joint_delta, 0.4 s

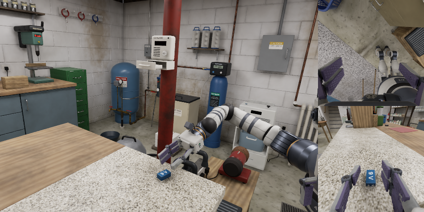R joints 147 59 71 112 -118 -29 -133, 591 -157 57, 81 47 -36, 50 -87 0, 50. L joints 170 41 75 88 -47 -115 51, 365 220 125, -12 0 -99, 0 -100 0, 120. Torso joints 322. Camera 756 445 432, -19 -94 -27, -98 18 4

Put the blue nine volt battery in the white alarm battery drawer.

R467477495479459515526494
